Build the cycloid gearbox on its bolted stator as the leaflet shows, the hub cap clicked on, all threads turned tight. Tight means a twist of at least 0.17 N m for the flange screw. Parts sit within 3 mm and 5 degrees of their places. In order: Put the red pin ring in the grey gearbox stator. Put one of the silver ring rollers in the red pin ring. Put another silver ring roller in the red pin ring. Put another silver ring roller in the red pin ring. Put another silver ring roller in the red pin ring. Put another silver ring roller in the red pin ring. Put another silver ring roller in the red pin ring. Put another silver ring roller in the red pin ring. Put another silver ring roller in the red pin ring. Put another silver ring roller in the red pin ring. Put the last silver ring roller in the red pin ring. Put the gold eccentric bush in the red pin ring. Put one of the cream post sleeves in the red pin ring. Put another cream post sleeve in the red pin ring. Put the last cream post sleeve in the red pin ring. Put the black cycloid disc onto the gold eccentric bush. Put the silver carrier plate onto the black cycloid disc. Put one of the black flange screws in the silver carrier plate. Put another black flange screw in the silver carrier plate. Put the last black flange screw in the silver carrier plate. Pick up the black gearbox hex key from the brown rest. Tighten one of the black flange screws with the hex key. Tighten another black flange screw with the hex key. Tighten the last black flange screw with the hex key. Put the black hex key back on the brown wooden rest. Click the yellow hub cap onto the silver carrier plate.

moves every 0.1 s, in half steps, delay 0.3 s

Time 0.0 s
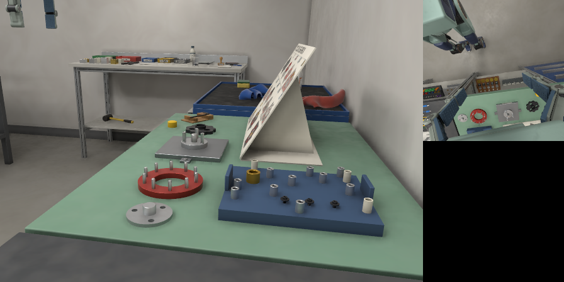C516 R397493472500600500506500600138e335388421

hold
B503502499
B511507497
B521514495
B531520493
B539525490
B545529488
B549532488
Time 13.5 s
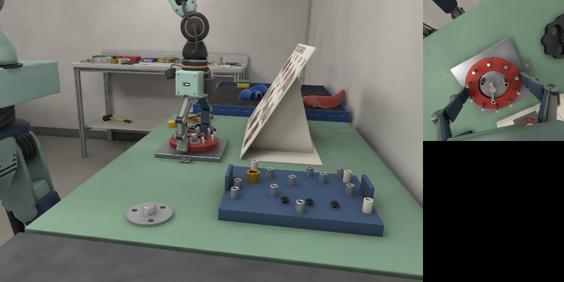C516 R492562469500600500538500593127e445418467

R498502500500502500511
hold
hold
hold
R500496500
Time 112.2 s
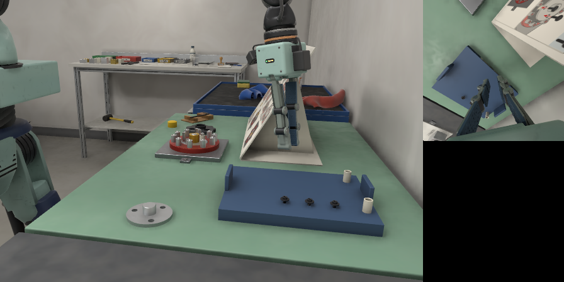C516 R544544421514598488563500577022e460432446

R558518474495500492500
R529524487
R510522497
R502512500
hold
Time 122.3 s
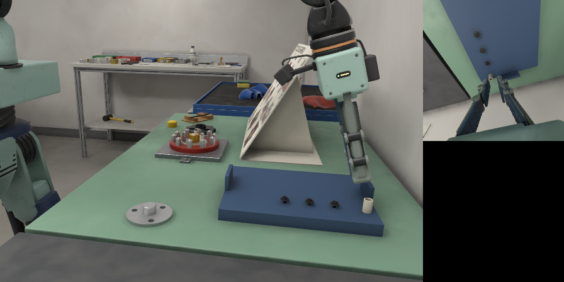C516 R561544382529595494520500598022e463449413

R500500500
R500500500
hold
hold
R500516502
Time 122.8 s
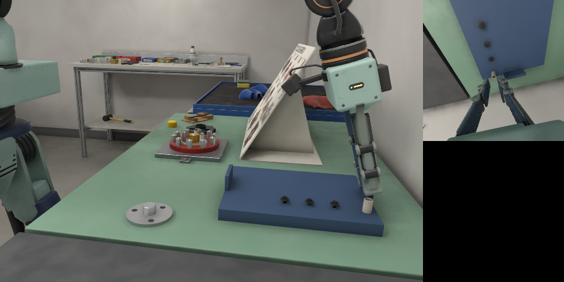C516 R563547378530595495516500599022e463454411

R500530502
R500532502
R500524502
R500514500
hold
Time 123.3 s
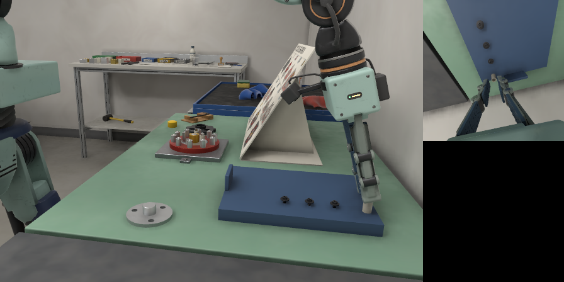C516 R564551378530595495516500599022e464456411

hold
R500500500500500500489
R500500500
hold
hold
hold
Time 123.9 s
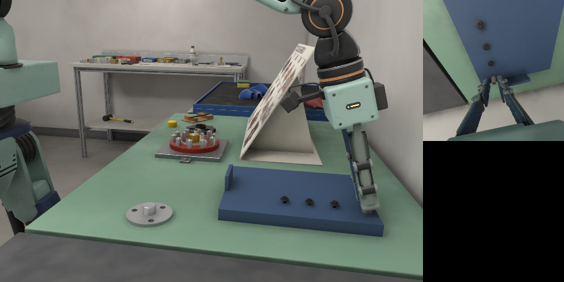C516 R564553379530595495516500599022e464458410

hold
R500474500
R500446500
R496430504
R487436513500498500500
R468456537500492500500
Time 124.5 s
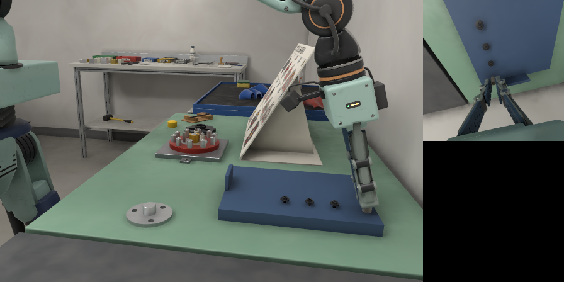C516 R564552379530595495516500599013e464457411

R444476564500488500500
R430492578500486502500
R428500582500486502500
R428506580500486502500
R426504582500484502500
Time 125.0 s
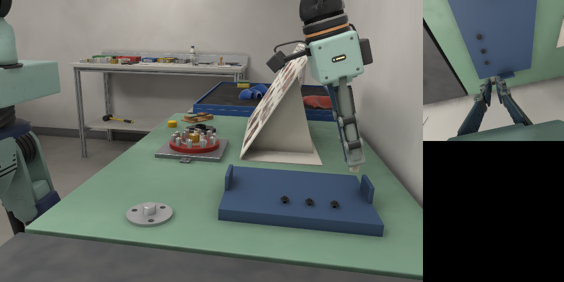C516 R558538384531595496512500599013e458437414

R426504582502484502500
R428504580502486502500
R426504582500486504500
R426504582500484502500
R428504580500484502500
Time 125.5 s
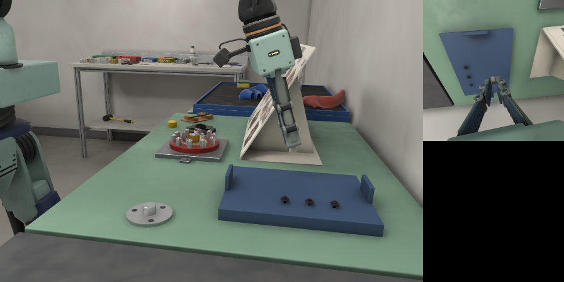C516 R538538406532595500499501600013e447417421

R428504580502486502500
R428502582502486502500
R426502580500484502500
R426504580500484502500
R430504580500486502500
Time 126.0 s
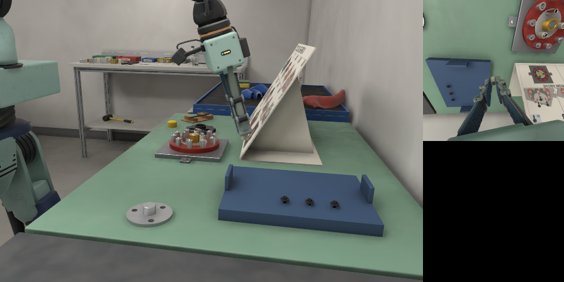C516 R518539428531595504485501599013e437407429

R428504580500486502500
R428504578500486502500
R437506571502486502500
R446508560502488502500
R464516538500492502500
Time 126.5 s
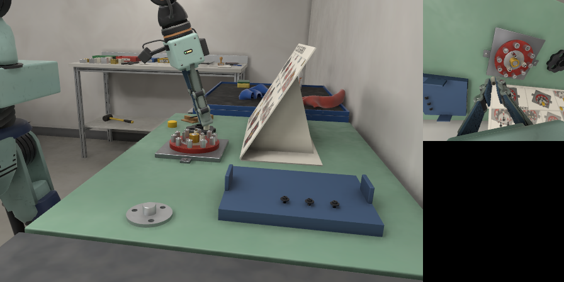C516 R496540453530595509470501595013e428400439

R482520520
R497516506
R498508502
R500504500
R500502500
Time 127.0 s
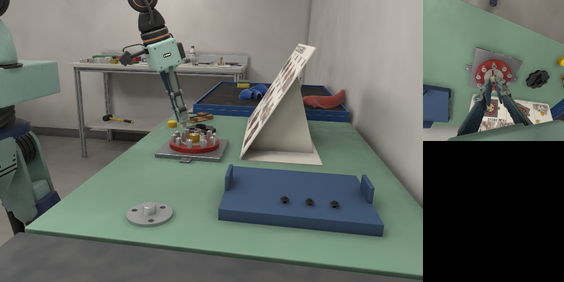C516 R484543466529595511462501592013e426398446

hold
hold
R500500500
hold
hold
R502502498
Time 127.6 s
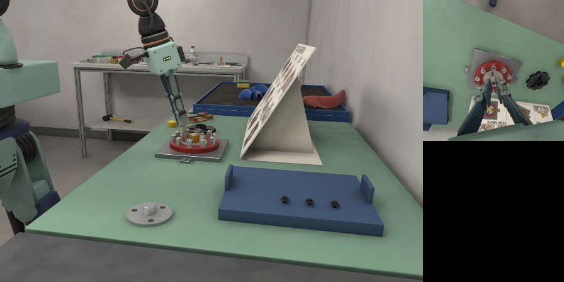C516 R484545466528595512462500592013e427399446

R504504496
R502518498
R500532500
R500536500
R500530500
R498516500
hold
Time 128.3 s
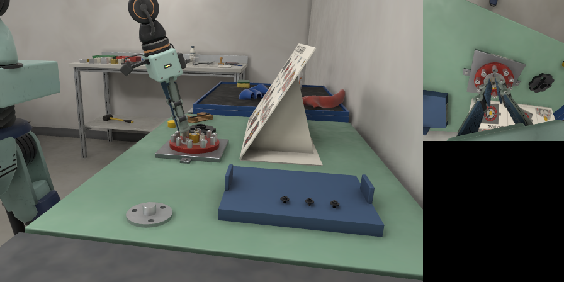C516 R484550466528595512462500592013e431402446

hold
R498500500500500500505
hold
hold
hold
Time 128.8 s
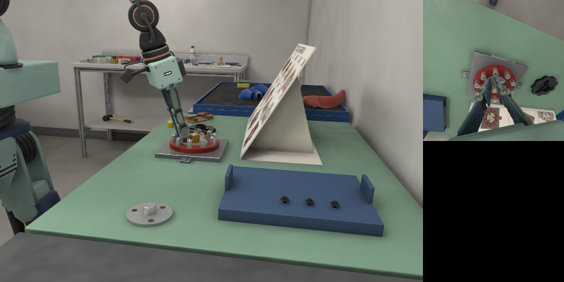C516 R484553466529595512462500592013e435404447

R502496500
R502474500
R503454508500500502524
R506458538497502506500
R513474571495502513500
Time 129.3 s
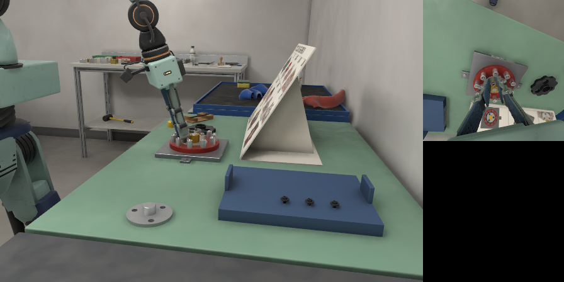C516 R484552466528595512462500592018e434404447

R516490595494504517500
R518498601492504517500
R519502605492504517500
R519502605494504517500
R518506601494504517500
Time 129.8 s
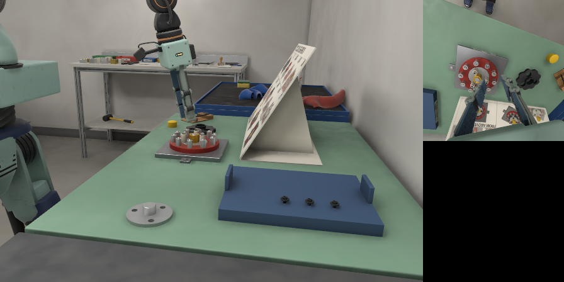C516 R487544482519598508464500593042e428401458

R516512597496504517500
R512532577497502512500
R510548555499502508500
R505546528
R501532508
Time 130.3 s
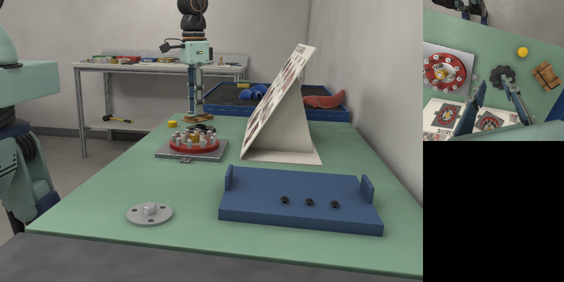C516 R491546510503600501467500594042e434413477

R500516500
R500508498500500500500
hold
hold
hold
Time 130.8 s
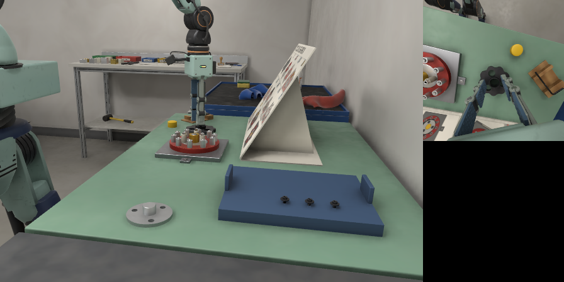C516 R492555515500600500468500595042e440422484

R502512500
R504524502
R504526502
R502520500
hold
R500510500500500500490
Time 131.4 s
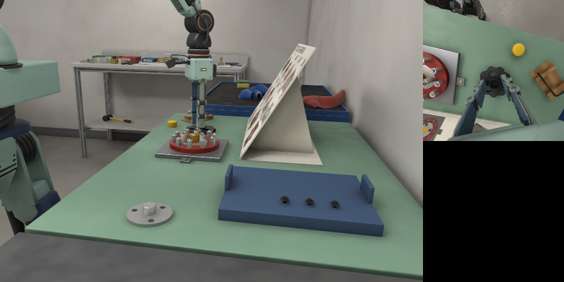C516 R493558515500600500468500595042e441424484

R500510500500500500490
R500510500500500500490
R500510500500500500465
hold
R500510498
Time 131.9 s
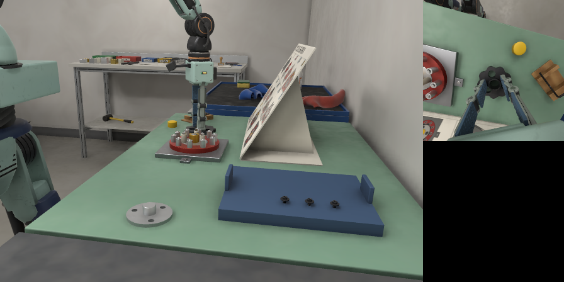C516 R493559515500600500468500595035e442425485

hold
hold
R500486498
R500462498
R500436500
R500426496
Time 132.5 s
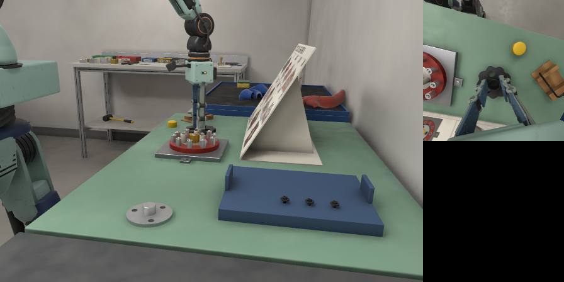C516 R493559515500600500468500595032e442425485

R500436478
R497452454
R496470426
R495486408
R494496402
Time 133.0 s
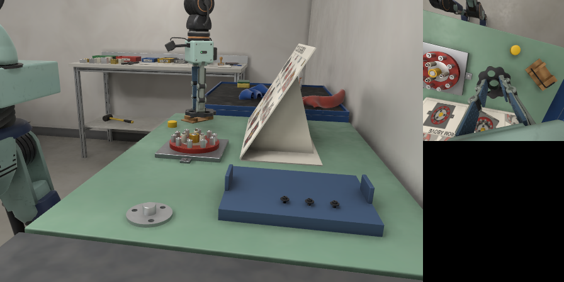C516 R493544512500600500468500595032e436416480

R496498400
R494498400
R494500402498498500500
R493504412e499490468
R495510430e504498478
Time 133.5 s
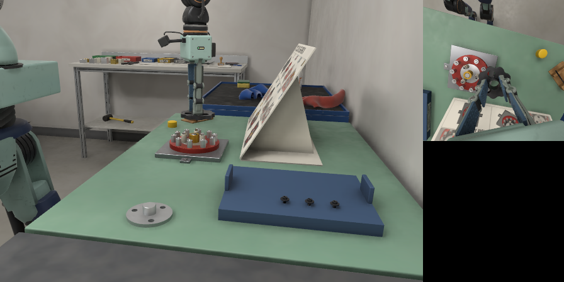C516 R491541486500600501468499595032e434408467

R498516458
R500518480
R500514496
R500506500
R500502500
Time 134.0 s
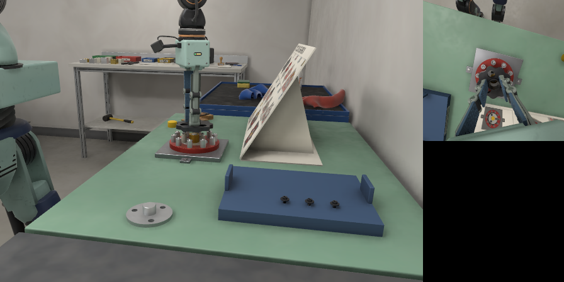C516 R490544468500600500467500594032e435406458

hold
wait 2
R498500502
R498502502
R500502502
R500500500
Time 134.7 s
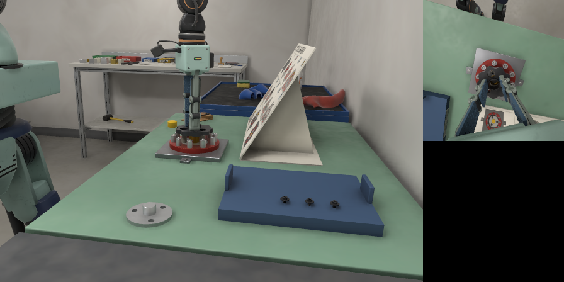C516 R490546467500600500467500594032e437408458

hold
hold
R500498500
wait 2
R500498500
R500500502
R500502502
R500502500
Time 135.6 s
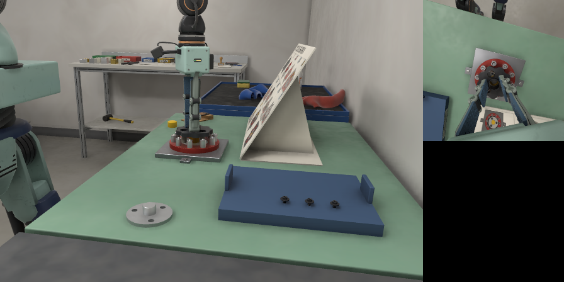C516 R490547468500600500467500594032e437408458

hold
R500500500
R500502500
hold
R500500498
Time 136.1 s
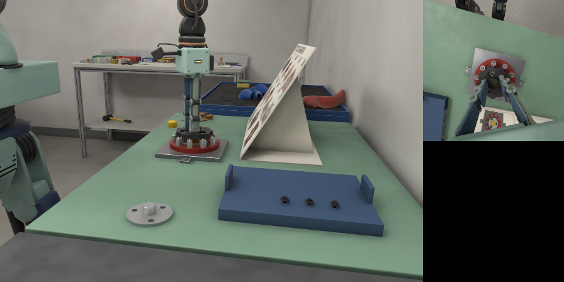C516 R490548468500600500467500594032e438408459

R500500498
R500502500
R500502500
hold
hold
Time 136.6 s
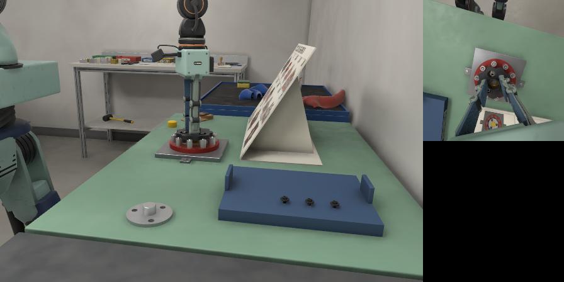C516 R490549468500600500467500594032e438409459

hold
R500506500
R500514500
R500514500
R498510500
R498506500
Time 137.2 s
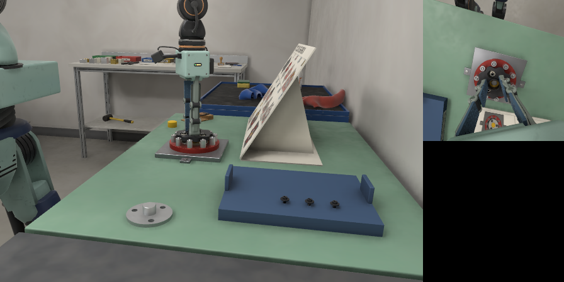C516 R490550468500600500467500594032e439410459

hold
hold
R500502500500500500510
R500502500500500500506
hold
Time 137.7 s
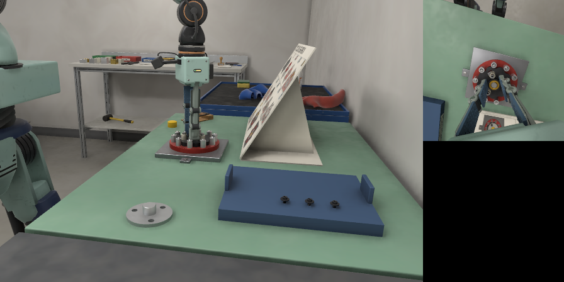C516 R490553468500600500467500594032e441411459

hold
hold
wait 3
R500488500
R500462498
R498452476500504500500
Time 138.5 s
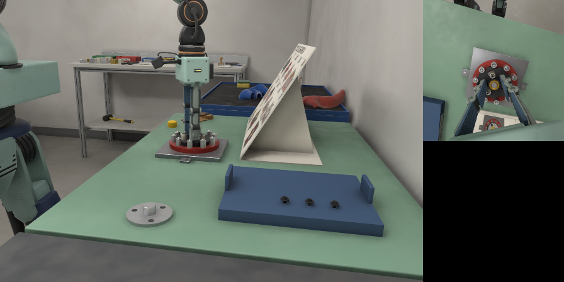C516 R490553468500600500467500594038e441411459

R490462441500512500500
R487480413500516500495
R486492399500518498500
R485498397500520498500
R485500395500520498500
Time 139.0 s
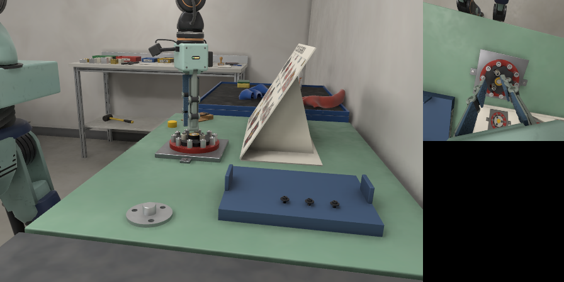C516 R489545462501600500471500596038e436406455

R485500395500520498500
R485500393500520500500
R485500395500520500500
R485500395500520498500
R485500395500520498500
